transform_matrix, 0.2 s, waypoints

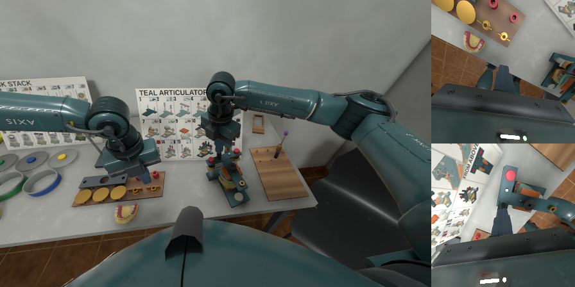R 447 -70 153, 1 1 -100, -76 -66 -1, 0. L 363 147 153, 0 0 -100, 27 -96 0, 0. Base. Head -8 46. Camera 106 -11 535, 69 -10 -72, -14 -99 0
right matrix: 0.655 -0.755 0.008 0.447 -0.755 -0.655 0.006 -0.070 0.001 -0.010 -1.000 0.153; gripper: 0.000
left matrix: 0.963 0.270 -0.002 0.363 0.270 -0.963 0.003 0.147 -0.002 -0.003 -1.000 0.153; gripper: 0.000
base: 0.000 0.000 0.000
head: -0.138 0.804

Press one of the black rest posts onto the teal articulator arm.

right matrix: 0.655 -0.756 -0.002 0.447 -0.756 -0.655 0.000 -0.071 -0.002 0.001 -1.000 0.132
left matrix: 0.963 0.270 -0.005 0.365 0.270 -0.963 0.003 0.148 -0.004 -0.004 -1.000 0.152
